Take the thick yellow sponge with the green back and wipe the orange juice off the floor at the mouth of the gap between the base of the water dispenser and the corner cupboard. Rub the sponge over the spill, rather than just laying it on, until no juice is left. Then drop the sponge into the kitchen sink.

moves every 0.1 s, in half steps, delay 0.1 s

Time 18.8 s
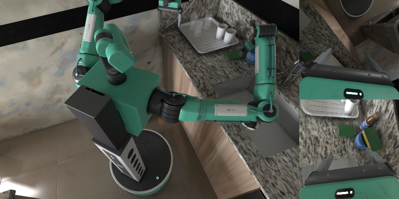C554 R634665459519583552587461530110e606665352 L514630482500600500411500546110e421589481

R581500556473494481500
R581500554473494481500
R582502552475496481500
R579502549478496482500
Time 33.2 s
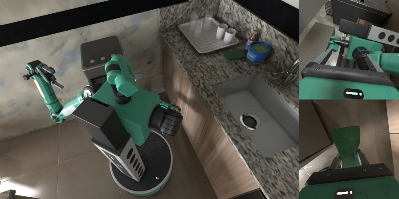C554 R475871486498599512599501512051e517766414 L353657406583502445495600496110e311743404

R501542498e497542501 L501542496e500544500
R500540500e499542502 L501540496e500542500
R500540500e497542501 L501542496e500544500
R501542498e498544499 L501542498e500544500
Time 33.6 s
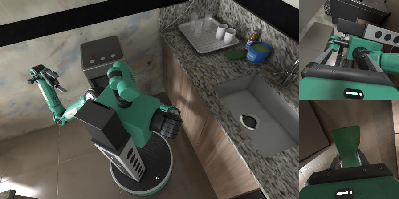C554 R475879486498599512599501512051e517775414 L353665406583502445495600496110e311752404

R501540498e498544499 L501540498e500544500
R500538500e500542500 L501538498e500540500
R500538500e499542502 L501538496e500542500
R500540500e497542501 L501542496e500544500
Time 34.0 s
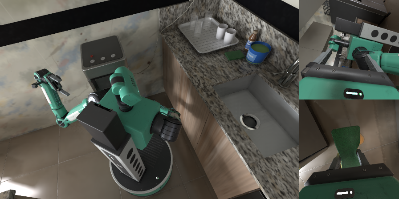C554 R475889486498599512599501512051e517784414 L353675406583502445495600496110e311761404

R501540498e499542502 L501542496e500544500
R501542498e497542501 L501542498e503544499
R500540500e497540501 L501540498e500542500
R500536500e500542500 L501538498e499540502
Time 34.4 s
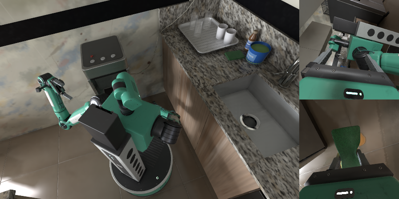C554 R475897486498599512599501512051e517793414 L353683406583502445495600496110e311770404

R500538500e500542500 L501538496e500542500
R500540500e497542501 L501540496e500542500
R500542500e497544501 L501542496e500544500
R500542500e498544499 L501544498e500546500
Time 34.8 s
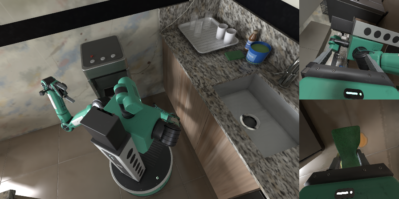C554 R475907486498599512599501512051e517802414 L353693406583502445495600496110e311778404

R501540498e500544500 L501540498e500542500
R501540498e500542500 L501540498e500542500
R500540500e500542500 L501540496e500542500
R500540500e499542502 L501540496e500542500
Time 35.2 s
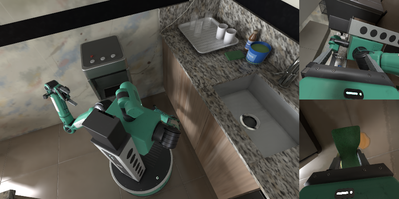C554 R475916486498599512599501512051e517811414 L353702406583502445495600496110e311787404

R500540500e497542501 L501542498e500544500
R500540500e498542499 L501542498e500544500
R500538500e500542500 L501538498e500540500
R501534498e504542499 L501534496e497538503
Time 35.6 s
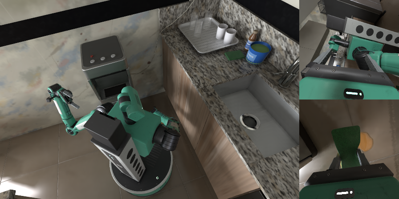C554 R475925486498599512599501512051e517820414 L353711406583502445495600496110e311796404

R501528498e510540501 L501528498e494534504
R500520500e508530502 L501522498e497526503
R499514502e501518503 L501516498e499518502
R499508502e497508501 L501508496e501510498
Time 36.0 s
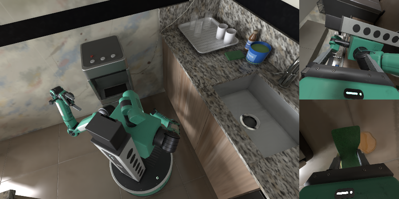C554 R475931486498599512599500512051e519828414 L353718406583502445495600496110e310803405

Le501506498
hold
hold
R513506498498502499500
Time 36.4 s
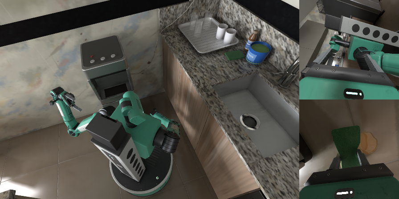C554 R475932486498599512599501512051e519829414 L353719406583502445495600496110e310804405

R541526497496504499500
R567536507494504498500
R581526535
R590508548
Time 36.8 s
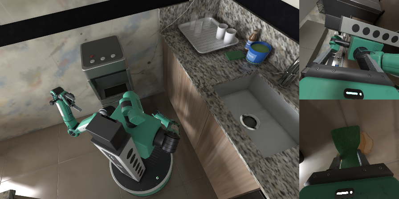C554 R480936486499599510599500510051e518829414 L353719406583502445495600496110e310804405

R597496538
R569496508
R505500472
R438504451
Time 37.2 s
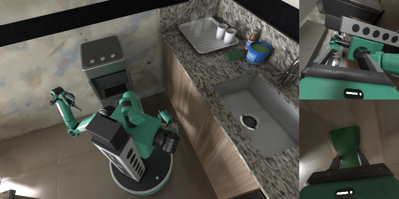C554 R499937493499600509600500510051e520826417 L353719406583502445495600496110e310804405

R409504458
R428502487
R493500527
R552500546
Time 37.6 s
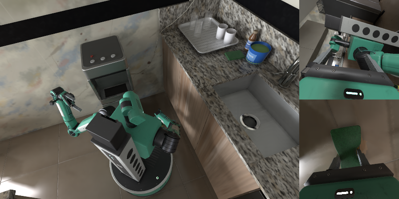C554 R487937486500600509599499510051e519830413 L353719406583502445495600496110e310805405

R583498537499500502500
R566498509
R503500472
R442500452
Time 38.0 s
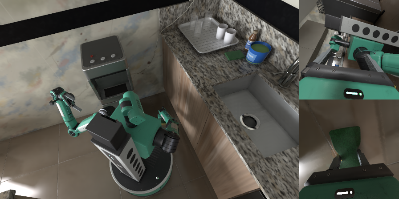C554 R499937493499600508600500510051e518827417 L353719406583502445495600496110e310805405

R412504459
R428504487
R489502526
R552500546
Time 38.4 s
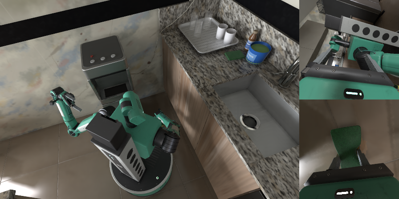C554 R487938486500600509600499510051e518830413 L353719406583502445495600496110e310804405

R583496537
R566496509
R505500472
R440502451
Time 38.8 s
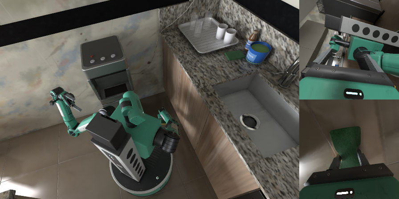C554 R498937493500600508600500510051e518827416 L353719406583502445495600496110e310805405

R411504456
R428502489
R489502526
R552500546
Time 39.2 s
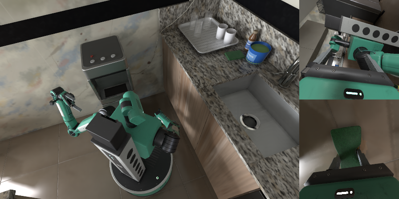C554 R487938486500600509600499510051e518831412 L353719406583502445495600496110e310805405

R584498538
R566498509
R503498472
R445502450
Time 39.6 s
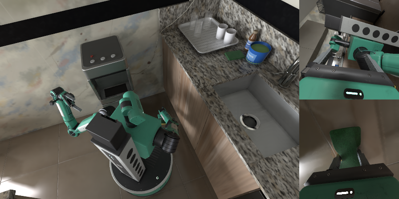C554 R499937493499600509600500510051e517827416 L353719406583502445495600496110e310805405

R425504459
R423504473
R421502478
R430502482
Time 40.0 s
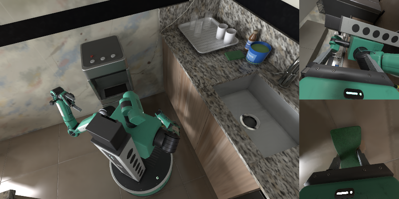C554 R487938486500600509600499510052e518832411 L353719406583502445495600496110e310805405

R455502490
R481502494
R489502496501500504500
R489502496
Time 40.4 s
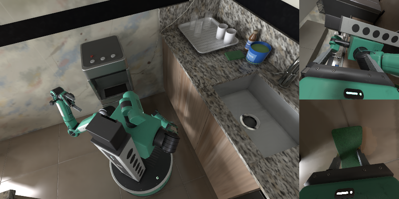C554 R479938484501600509600498510052e514832410 L353719406583502445495600496110e310805405

hold
hold
R489498496e493494502 L501494498e500496500
R489490496e493486502 L501486498e500490500
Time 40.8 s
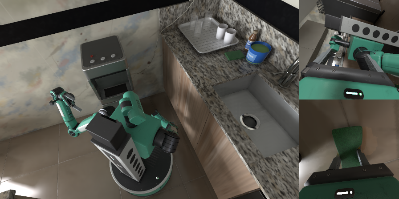C554 R479938484501600509600498510052e515833410 L353719406583502445495600496110e310805405

R490482497e494480500 L501480498e503482499
R494474498e496476499 L501474498e501476498
R498466499e497468501 L501468498e501470498
R498460499e497462501 L501462496e501464498
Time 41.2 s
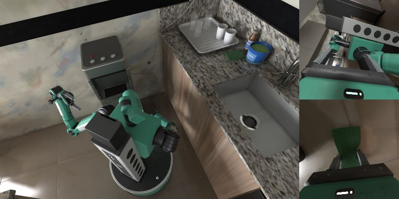C554 R478935483500600509600499510051e514829410 L353716406583502445495600496110e310801405

R500454500e497458501 L501456496e500458500
R498450499e502456501 L501450498e499454502
R500444500e508456501 L501444498e496448505
R500448500e506456500 L501448498e497452503
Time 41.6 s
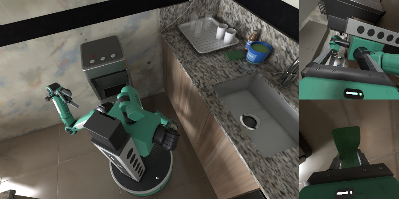C554 R478925483499600509600500510051e515820410 L353706406583502445495600496110e310792405

R502450501e502456501 L501452498e499454502
R500454500e500456500 L501454498e500456500
R500454500e500458500 L501454496e500456500
R501458498e497458501 L501458496e501460498
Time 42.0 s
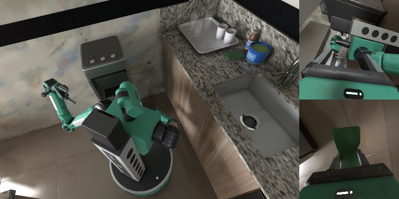C554 R478915483499600509600500510051e516811410 L353695406583502445495600496110e309781406

R501458498e496456501 L501458498e503460499
R500454500e496454501 L501456498e503458499
R500452500e497454501 L501454496e500456500
R500452500e499456502 L501454496e500456500
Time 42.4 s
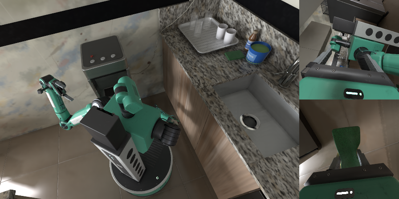C554 R478906483499600509600500510051e516802410 L353686406583502445495600496110e309772406

R500456500e497456501 L501454498e500458500
R500458500e496458501 L501458498e501460498
R501456498e500458500 L501456496e500458500
R501454498e500456500 L501454496e500458500
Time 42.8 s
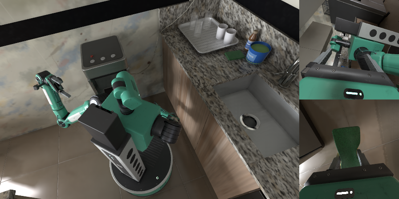C554 R478897483499600509600500510051e516792410 L353677406583502445495600496110e309763406

R502456501e497456501 L501456496e501458498
R500458500e495458503 L501460498e501460498
R500454500e500458500 L501456498e500458500
R501454498e500456500 L501454498e500458500
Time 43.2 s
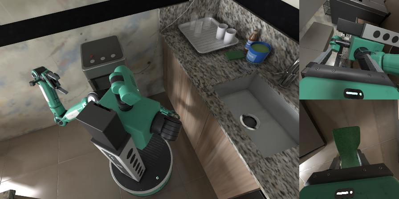C554 R478888483499600509600500510051e516783410 L353668406583502445495600496110e309754405

R501458498e496456501 L501458496e503460499
R500454500e497456501 L501456496e500458500
R500454500e497458501 L501456496e500458500
R501454498e499458502 L501454496e500458500
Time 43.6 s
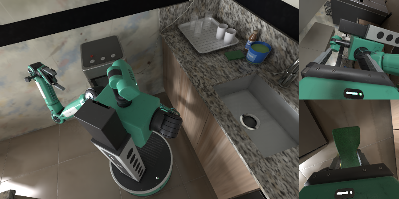C554 R478878483499600509600500510051e516774410 L353659406583502445495600496110e309745405

R501458498e496456501 L501456496e501458498
R500456500e497456503 L501456498e500458500
R500454500e499456502 L501454498e500458500
R500452500e500456500 L501454496e500458500
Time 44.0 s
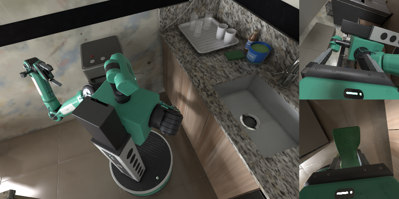C554 R478869483499600509600500510051e516765410 L353650406583502445495600496110e309736405

R501454498e497456501 L501456496e500458500
R501458498e496456501 L501458496e503460499
R500456500e496456501 L501456498e500458500
R501454498e497458501 L501456496e500458500
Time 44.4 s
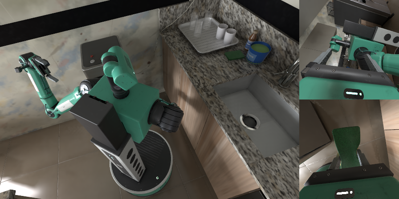C554 R478860483499600509600500510051e516756410 L353640406583502445495600496110e309727406

R501452498e500456500 L501454496e500456500
R501452498e497454501 L501452496e500456500
R500454500e495454503 L501454496e501456498
R500454500e497454503 L501454496e501456498
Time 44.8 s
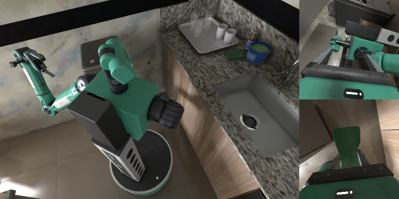C554 R478851483499600509600500510051e516747410 L353631406583502445495600496110e309717406

R501458498e495456503 L501458496e501460498
R501462498e491456503 L503462499e503464497
R501468498e486458504 L501470498e506470494
R500474500e491470503 L501476496e504478495
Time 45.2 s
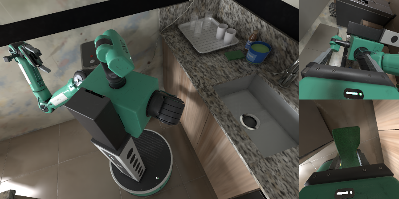C554 R478842483499600509600500510051e515737410 L353622406583502445495600496110e310708405

R501482498e495482503 L501482496e501486498
hold
R500494500 L501494496
hold
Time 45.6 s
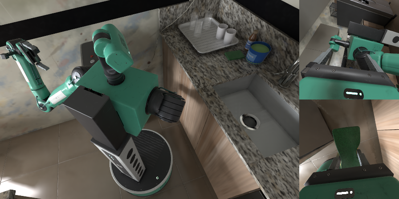C554 R478839483499600509600500510051e514732410 L353619407583502445495600496110e310705404

hold
R501496498
hold
R501486504
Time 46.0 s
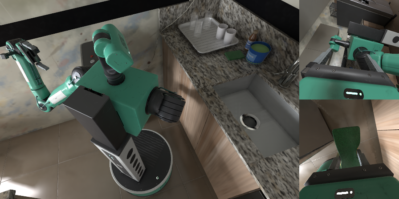C554 R478838484499600509600500510051e514732410 L353619406583502445495600496110e310705405

R504460520501500498500
R507434538499500496500
R509414549499498496500
R508406553
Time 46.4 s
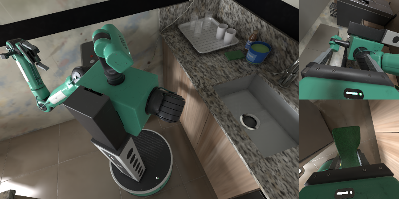C554 R478831488501600509599498510051e517731412 L353619406583502445495600496110e310705405

R510402554501498496500
R507404551501498496500e517460539
R507402551501498496500
R507402551501498496500
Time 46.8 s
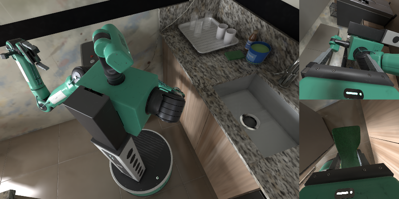C554 R480811499503600509599496512051e522724419 L353619406583502445495600496110e310705405

R507400549501498496500
R506400546501498496500
R508398547501498496500
R507398544501498496500
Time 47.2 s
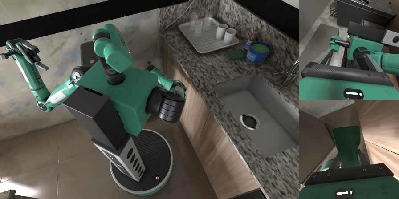C554 R482791510505599510599493513051e524715426 L353619406583502445495600496110e310705404

R507396542503498497500e507448536
R507398536503496497500e510448533
R510396533505496497500e514450530
R510394528505496497500
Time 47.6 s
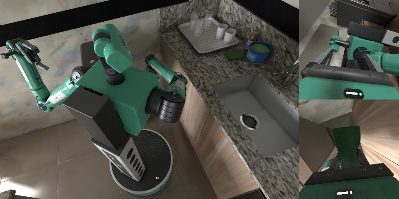C554 R483772518507599512598491515051e526705433 L353619406583502445495600496110e310705405

R513390523505498497500
R517392514505498497500
R521392507506496500500
R527392496506496500500
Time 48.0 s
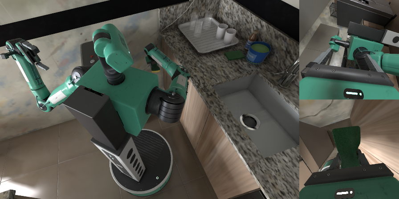C554 R485747524509598516598488517051e530696438 L353619406583502445495600496110e310705405

R530394485507496498500
R536400472509496499500e556468495
R541406463508496501500e566472486
R549416453508498502500
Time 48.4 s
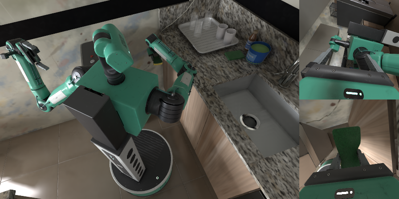C554 R492725522509597522597486520051e541689437 L353619406583502445495600496110e310705405

R555422442508498502500
R559432435506498502500
R562440432506498502500e579480458
R565448431506498502500e589462453
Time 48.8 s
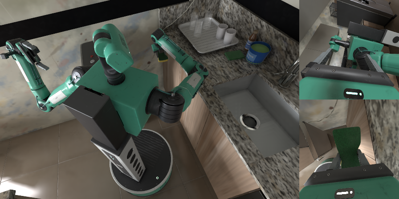C554 R502708511507596527597486521051e556686430 L353619406583502445495600496110e310705405

R568452425506498502500e599448442
R569460424504498501500e587456438
R570462422504500501500e577474432
R571466422e570486426
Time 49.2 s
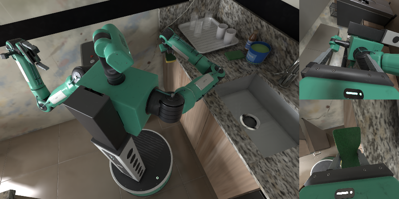C554 R516698495506595532597486522051e576678418 L353619406583502445495600496110e310705405

R574472421502500501500e573470417
R577474420501500503500e572464408
R577478420501500503500e562476405
R576480422
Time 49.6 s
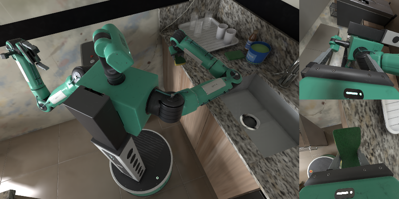C554 R529692481506594534597486522051e591672401 L353619407583502445495600496110e310705404

R578484422
R580486423
R580490423500500500500
R582492423
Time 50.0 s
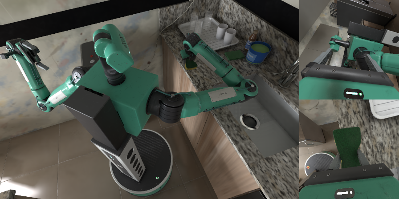C554 R547688463505594535597487522051e601670379 L353619406583502445495600496110e310705405

R582496423500502500500
R582500423
R583502426498502499500
R585506427496502499500
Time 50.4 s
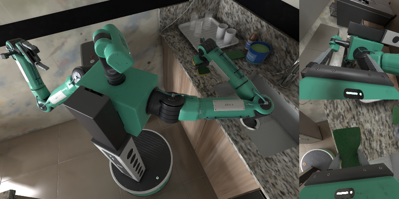C554 R564687447505593535597486521051e606667353 L353619406583502445495600496110e310705405

R587510427494504500500
R584514429494504498500
R585520431494502498500
R585526431492502498500
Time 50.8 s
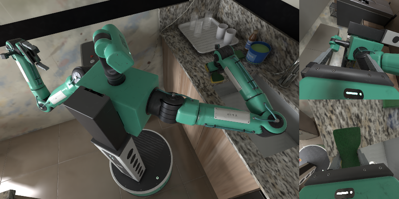C554 R580689434506594533597487519051e604661329 L354619406583502445495600496110e310705405

R584530435492504498500
R584538437491504495500
R582546442489504494500
R581556446489504494500
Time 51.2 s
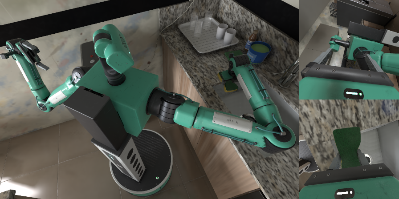C554 R600696418509596527597486518051e599654312 L354619406583502445494600496110e310705405

R576564453487506494500
R572572458485506493500
R565580469483506493500
R555590478483506493500
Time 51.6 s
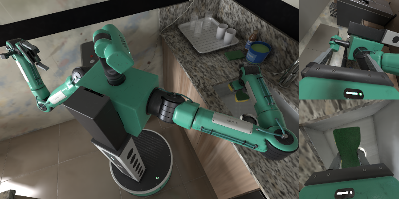C554 R617710408514597518597483516051e597651307 L354619406583502445494600496110e310705405

R547596486482506492500
R536588493483506493500
R523568499487504494500
R513542500493502496500
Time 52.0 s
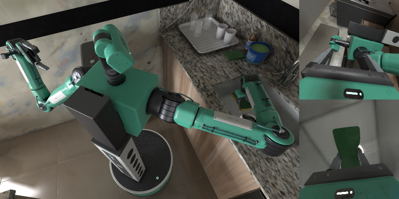C554 R627729404519598505597481514051e599657313 L354619406583502445494600496110e310705405

R503518499497502497500
R498502499
hold
hold
